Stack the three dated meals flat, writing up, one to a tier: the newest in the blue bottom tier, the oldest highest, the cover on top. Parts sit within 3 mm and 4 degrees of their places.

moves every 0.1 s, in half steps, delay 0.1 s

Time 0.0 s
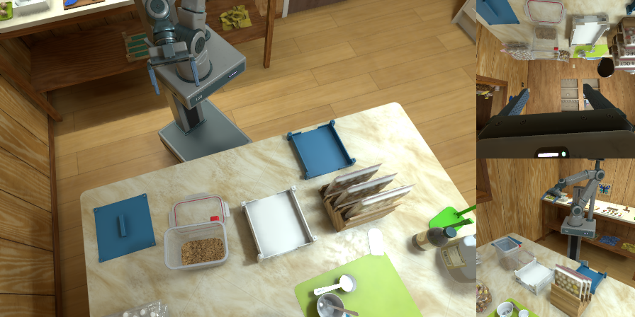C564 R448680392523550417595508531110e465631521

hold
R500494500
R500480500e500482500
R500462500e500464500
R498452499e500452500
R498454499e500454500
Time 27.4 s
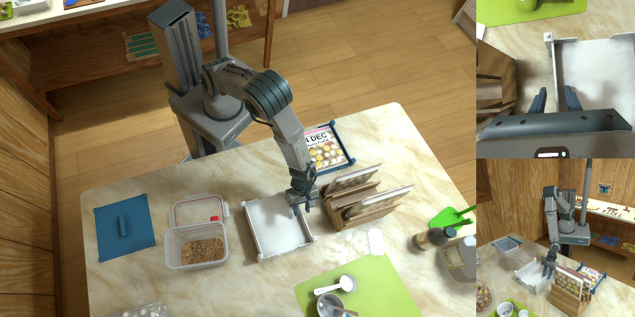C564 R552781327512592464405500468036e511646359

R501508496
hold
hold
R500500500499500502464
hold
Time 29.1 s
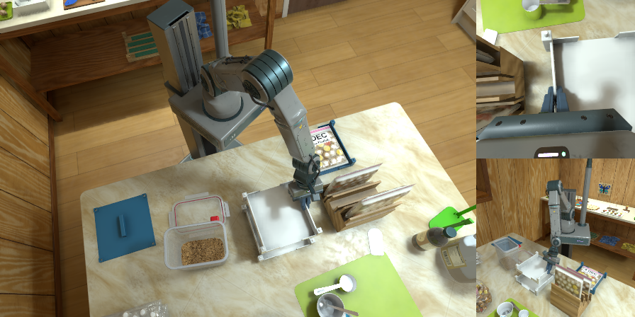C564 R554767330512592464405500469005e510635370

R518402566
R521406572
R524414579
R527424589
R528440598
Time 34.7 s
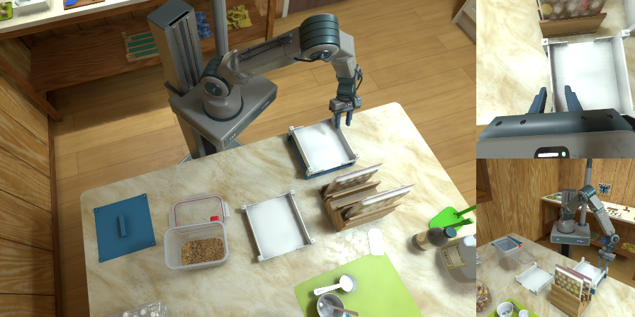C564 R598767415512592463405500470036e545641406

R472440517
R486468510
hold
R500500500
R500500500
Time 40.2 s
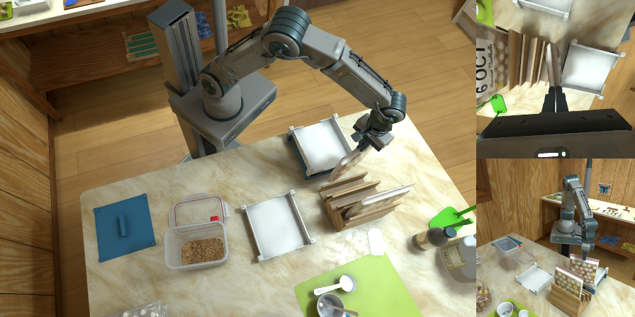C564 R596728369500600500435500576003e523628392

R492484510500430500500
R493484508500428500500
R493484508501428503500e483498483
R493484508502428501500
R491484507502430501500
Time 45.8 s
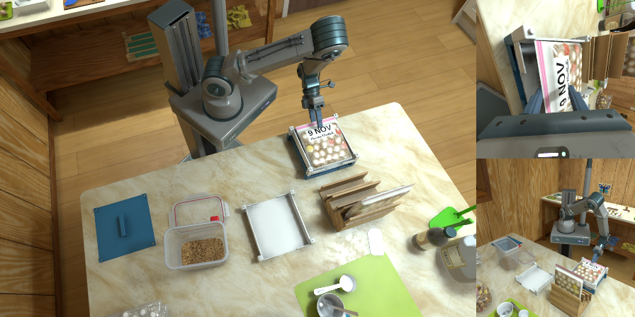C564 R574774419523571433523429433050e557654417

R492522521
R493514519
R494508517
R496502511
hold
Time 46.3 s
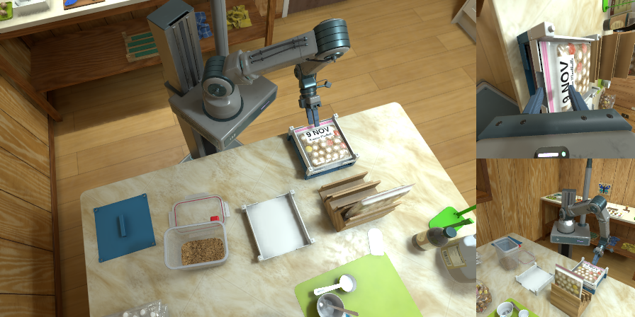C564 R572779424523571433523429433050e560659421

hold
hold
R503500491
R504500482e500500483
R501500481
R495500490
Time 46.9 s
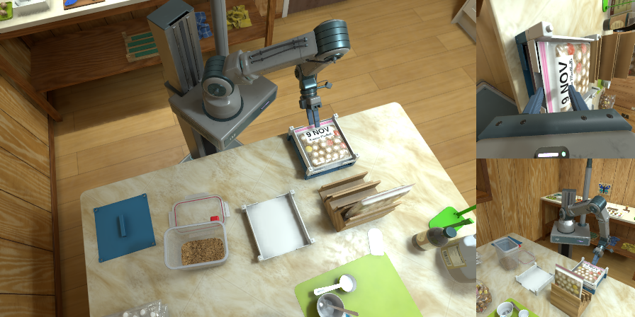C564 R573779422523571433523429433050e560659420

hold
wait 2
R497500497
R495500496
R495498496
hold
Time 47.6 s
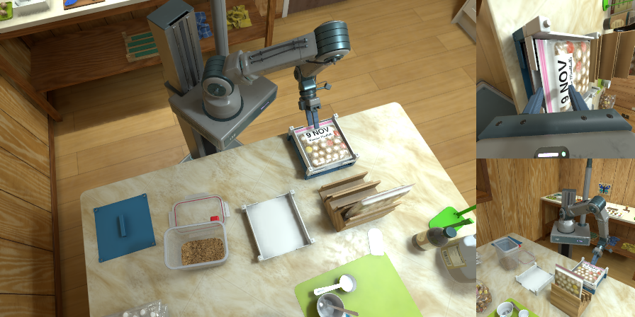C564 R572779421523571433523429433050e560659419

hold
hold
R495494513
R490484528
R489460536
R489436530
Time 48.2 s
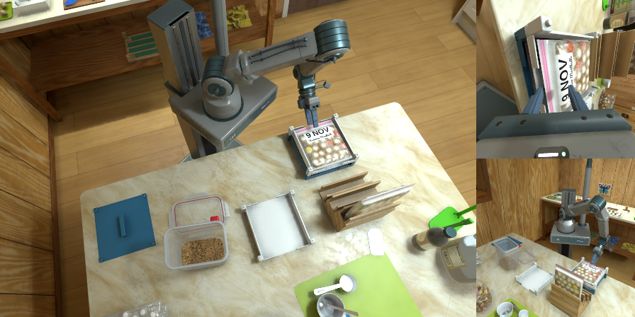C564 R570777423523571433523429433050e560658420

R493418519
R495414509e447428487
R499426504
R500444500
R500468500
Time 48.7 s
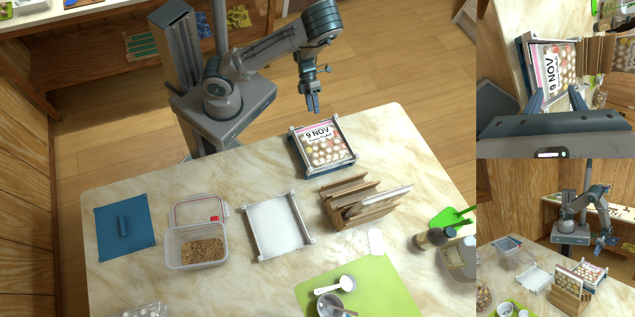C564 R569759428523571433523429433050e549643420

hold
hold
hold
R502502471507512498486
R504506437514526497500
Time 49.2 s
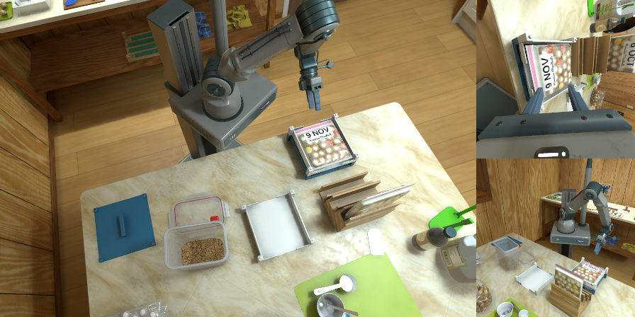C564 R569755428523571433523429433050e546639420

R502510403522538491500
R498512389526546488500
R492512382526550486500e445478405
R487512378527550484500e441482410
R481512378524548481500e436482419
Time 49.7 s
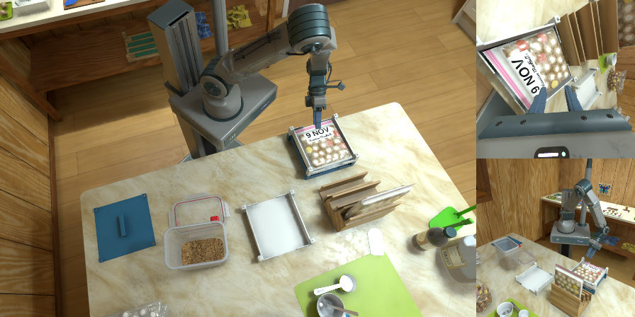C564 R569757405508581442493442419036e537635402

R476510380523548479500
R469510382521548478500
R463510382518550475500
R456510383516550474500
R452510388514548473500e435494450
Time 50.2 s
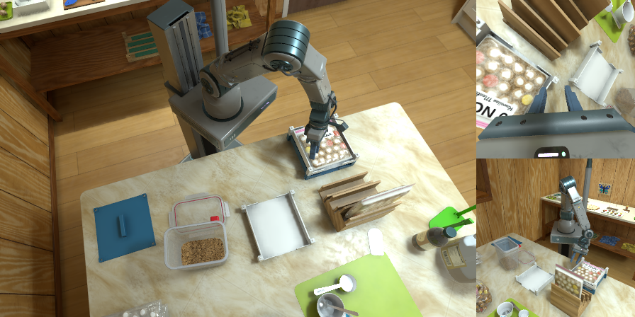C564 R564760378501590456454462420036e521631384

R445510390510548472500e434496454
R439510392509550469500e436498459
R435508399505548470500e438498466
R437506406502546471500e440500467
R446506427502536477500
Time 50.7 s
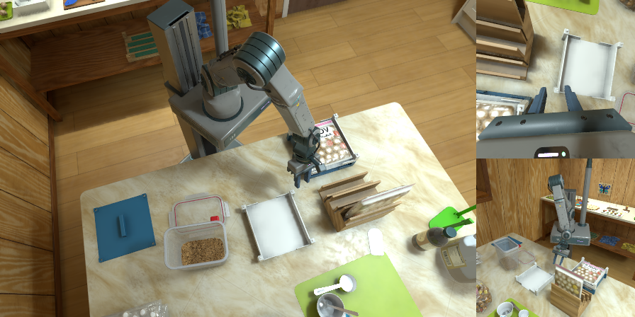C564 R551762350507593465417486446036e504630373

R460504447502526484500
R480500473499514491500
hold
hold
hold
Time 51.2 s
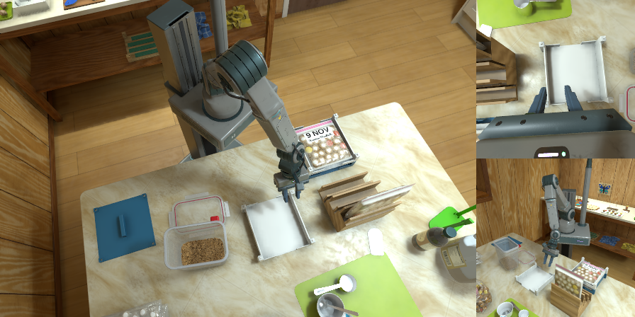C564 R541763336513592464405500468036e496630369

hold
R513526494
R526552486
R539574480
R542580477
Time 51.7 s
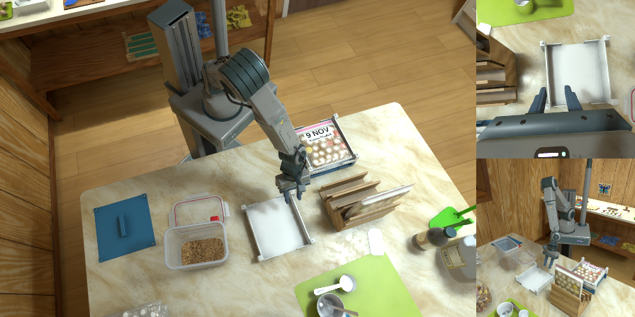C564 R543768335512592463405500468036e498635364

R538584478
R529582474
R518574475
R511562476
R507546481
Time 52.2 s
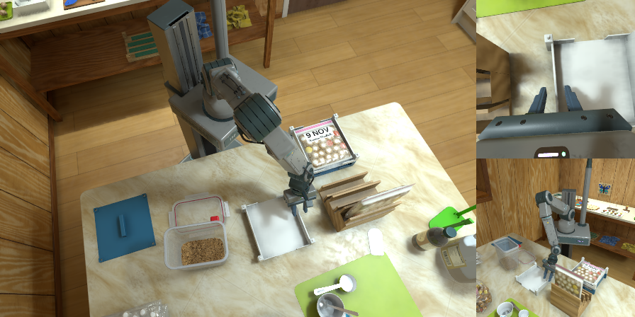C564 R552789329512592464405500468036e505655350

R503532486
R500516494
hold
hold
R500498500500500500464
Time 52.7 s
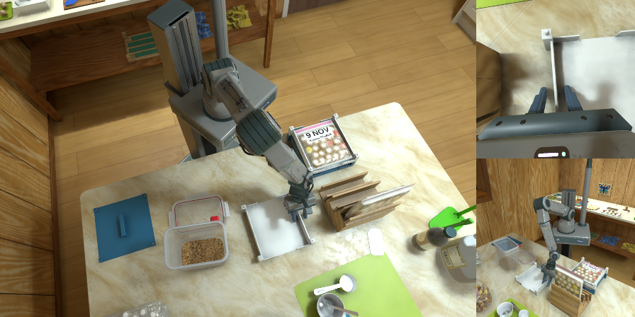C564 R553796326512592464405500468036e506663346

hold
hold
hold
R500500500
hold
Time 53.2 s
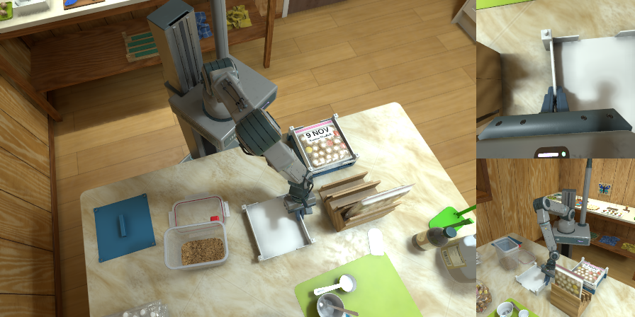C564 R553796326513592464405501468005e506663346

hold
R502466505
R505432515e506432541
R510408536
R516408559
R522412574
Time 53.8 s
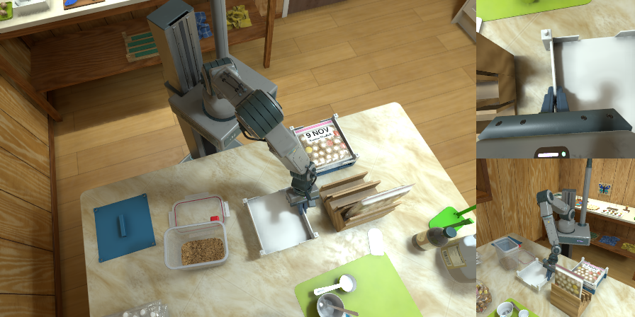C564 R554785329513592464405501469005e506652352

R523416581
R526422586
R526428591
R530438598
R530448603
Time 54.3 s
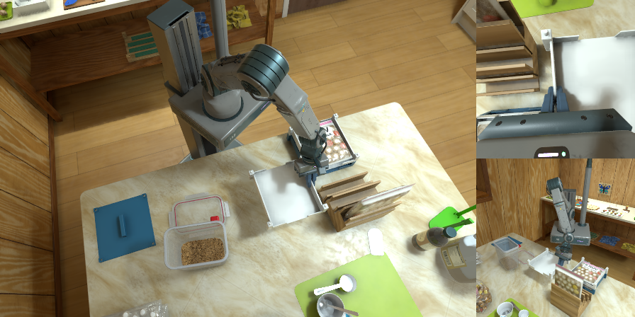C564 R560763352513592464405500469005e508634370

R531460605
R531470607500500500500
R532482610
R533494612e543504533
R533504612e554516526
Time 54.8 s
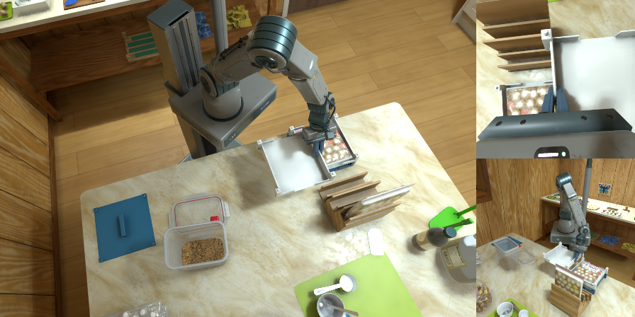C564 R568755379513592463405501469005e514627384

R534514611e565524526
R532522610e572532529
R531528607e574538531
R526526591e564536530
R519520569e550530527
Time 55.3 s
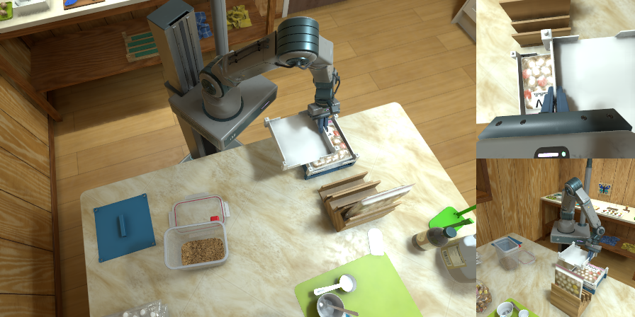C564 R576760407512592464405500469005e530633391

R510512538e529518515
Re512508507
hold
hold
R498498499497500501500
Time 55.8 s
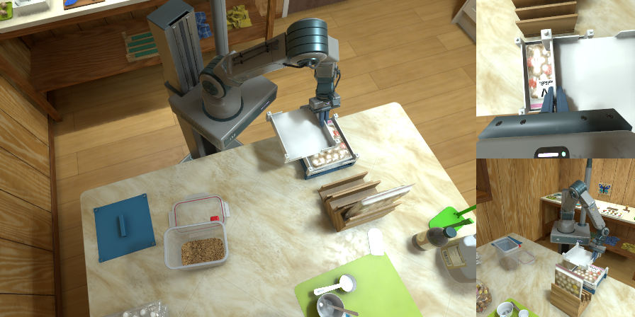C564 R577762413513592464405501469005e537637395

hold
hold
R525502496
R554506492
R575510487
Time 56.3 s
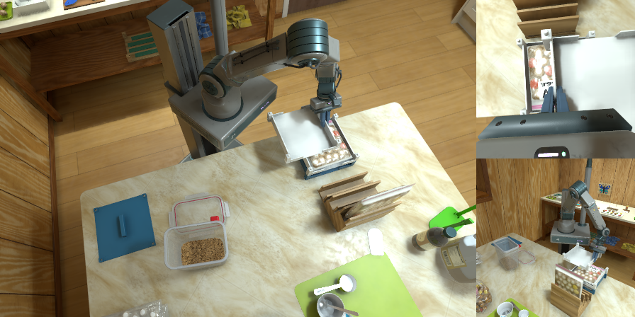C564 R579762413513592463405500469005e537638395

R578510486e529540485
R576510485
R573512486
R557520491
R534528495
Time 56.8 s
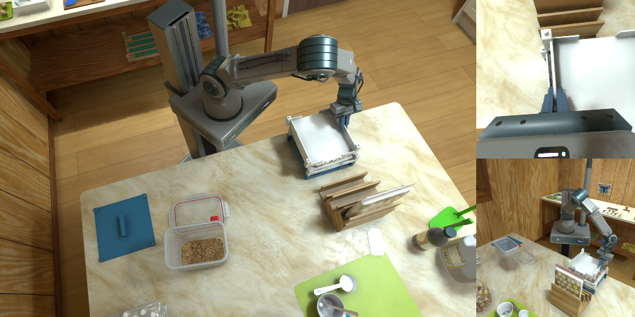C564 R600766410512592463405500469005e545647392

R513526499
R504520500
R498514499
R497514501
hold
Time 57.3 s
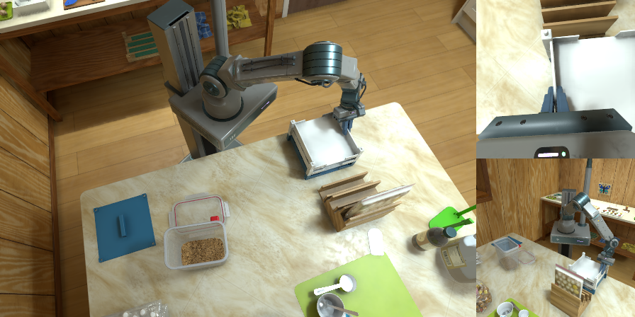C564 R603772409512592463405500468005e549653393

hold
R501504498
R503506497498502499531
hold
hold
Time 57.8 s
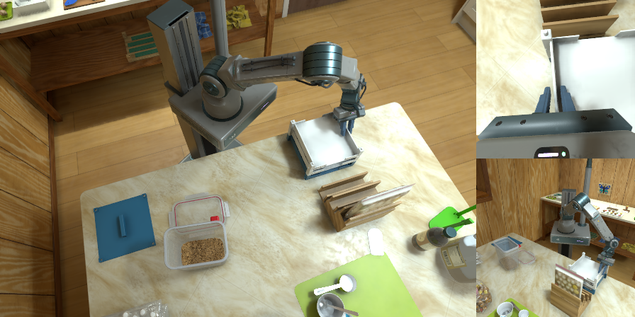C564 R603772409512592463405500469020e550654393

R501498498500500500500
R497492501
R496470511
R491440524e476462506
R480414531e460444509
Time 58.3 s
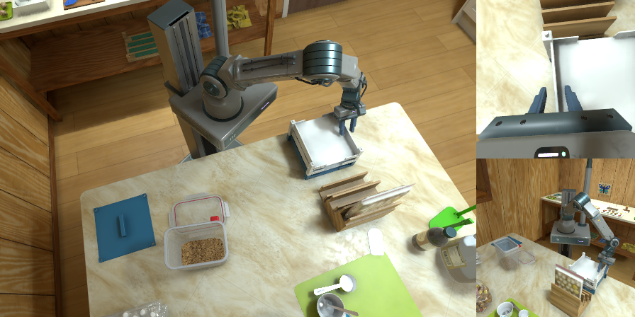C564 R603769410512592463405500469036e549652393

R469404531e451434512
R463402531e441430515
R457406529502500501500
R461422524
R470440517
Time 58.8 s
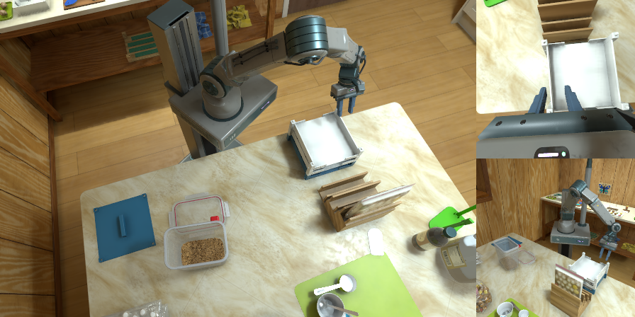C564 R596748417513592463405501469036e536636396

R486468510499500502500
R495488502
hold
hold
R505490476505514498500
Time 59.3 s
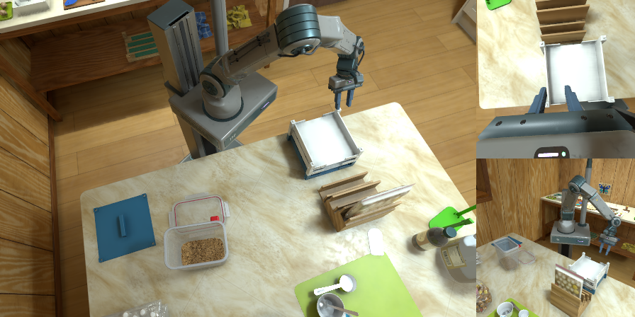C564 R592739420512592463405500469036e530631398

R509480448509528493500
R513470418513544488500e463488463
R515464401516554487500e458490457
R517460391517558483500e457490461
R518458387513560481500e458490470
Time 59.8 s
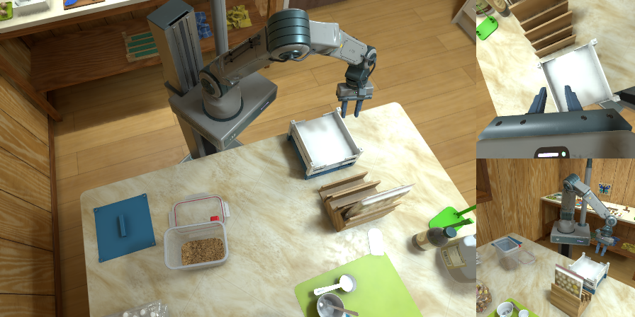C564 R595733403508595469400509501036e524629392

R518456387510560478500e465492474
R520456388508562477500e472496477
R521458386506562477500e477498481
R521456386505560476500e485502484
R521456386500560477500e490504486
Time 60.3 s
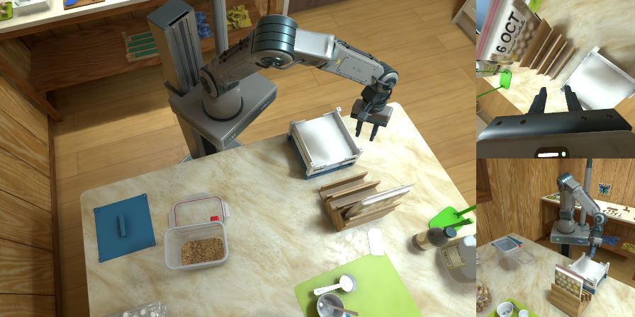C564 R600723377510596473416523549036e515627385

R521456386498560476500
R519458390496558477500
R517460396493554478500
R513468418493542485500
R510478444495530490500
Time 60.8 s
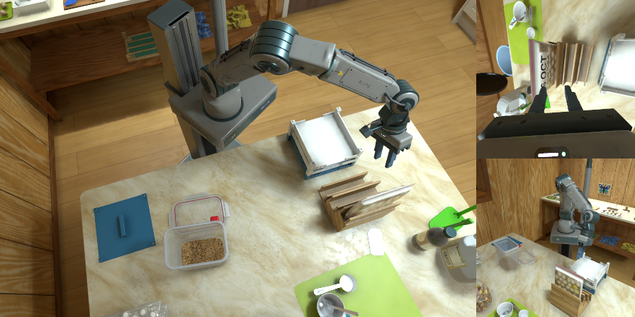C564 R605712348513593466457537582036e515629382

R504488472498516495500
hold
R501498498498500499500
hold
hold
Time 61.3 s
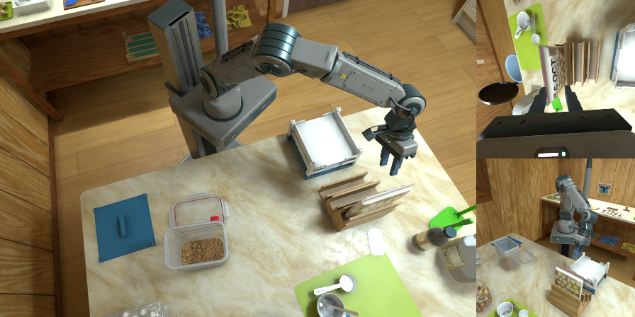C564 R606709341513592462470540587036e517630382

hold
R505504487513500505500
R510508472526500510500
R513514458536500511500e527566431
R511512457538500512500
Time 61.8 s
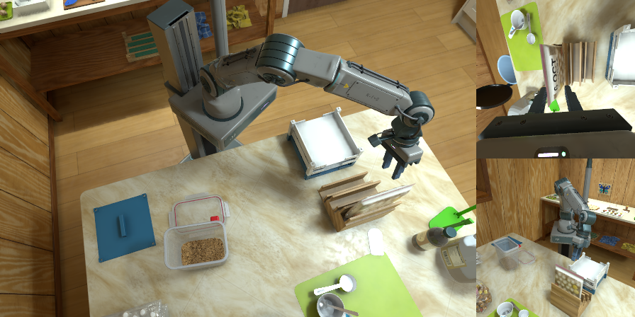C564 R608710337509596472469529590036e519634378

R510516461536500511500
R512526466534498511500
R509546476524498509500
R505558487513500505500
R500554496
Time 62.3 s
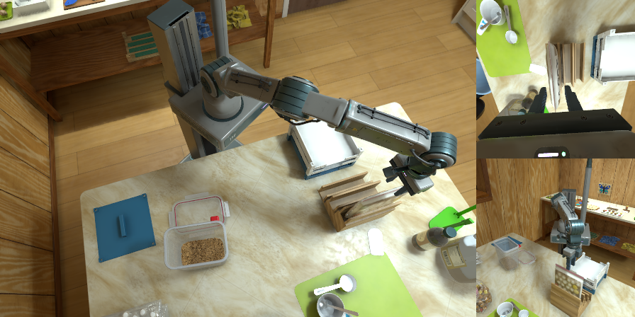C564 R611718328500600500467500594036e529654365

R498540499
R499522497
hold
R500500500
R500498500500500500464
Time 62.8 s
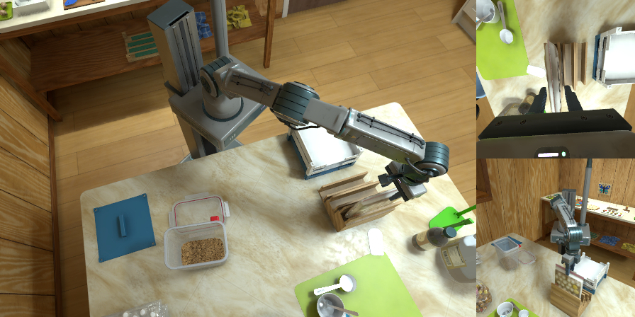C564 R610725328500600500467500594036e530657363

hold
hold
hold
hold
hold
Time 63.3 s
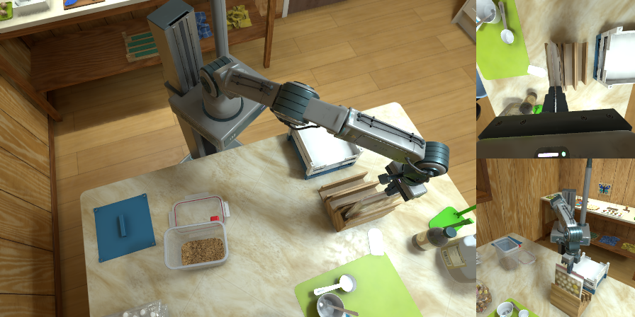C564 R611724328500600499467501595003e530657363

R499466504
R499430504e501490509
R500394506e505486517
R497386509501494498500
R493412525503478499500
R485450539500460500500
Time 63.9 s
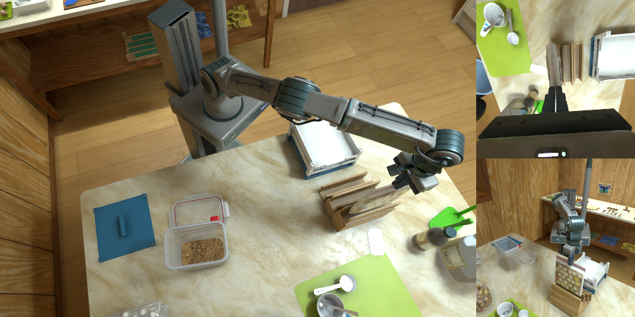C564 R610708328500600500466500594003e531654366

R481480546500444500500
R480488544500434500500
R481494540502428501500e466476494
R484496537502426501500e469484491
R483494534502426501500
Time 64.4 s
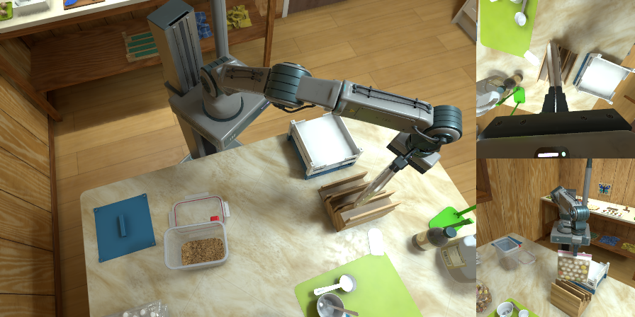C564 R606702339500600500426500567003e523645368

R483494534500428500500
R483494534500428500500
R486494533502428501500e479492492
R484494531501428503500e480498491
R484496531501426503500
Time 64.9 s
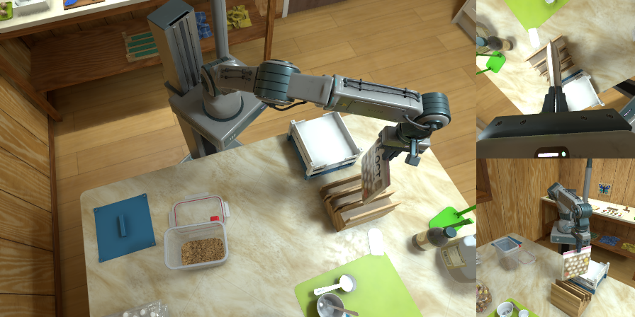C564 R603702347501600500401501515003e516641366

R486494531500426500500
R486492531502428501500
R485494529502428501500e481500489
R484496531502428501500e482504485
R485498535497428501500e480498491
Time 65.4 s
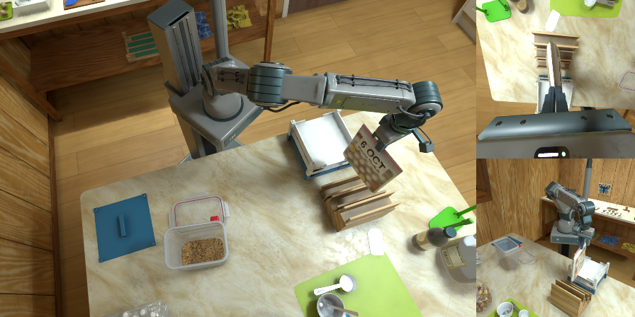C564 R599701355500600500416500446003e512641364

R482496542493428502500e481490499
R478496554486430503500e479480509
R473498562482432504500
R469500572475434504500
R469502578471434502500
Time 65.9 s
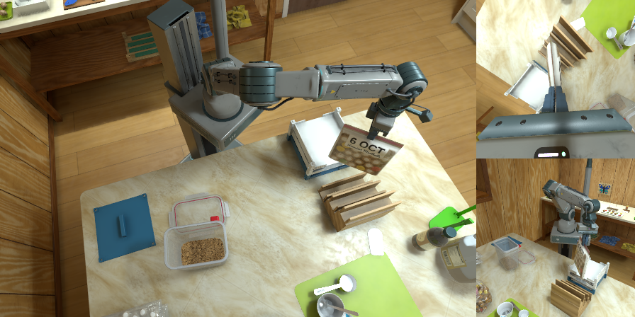C564 R594702367500600491464491407003e506637365

R467504584467436503500e478460541
R467508590463440503500e485460548
R465516594457454501500e497454565
R463524599454466498500e513450586
R463528601451478495500e533458595
